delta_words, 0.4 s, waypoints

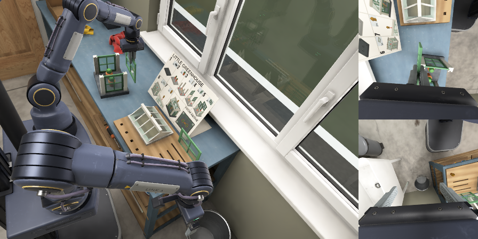R 122 739 260, 0 100 0, -42 0 91, 110. L -121 815 1064, 0 100 1, -91 0 -42, 5. Base. Camera 1845, 12 76 64, 99 -16 0

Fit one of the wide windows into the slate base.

R right 0 L left 66 up 10 away 89 cw 2 close 5 B500500500
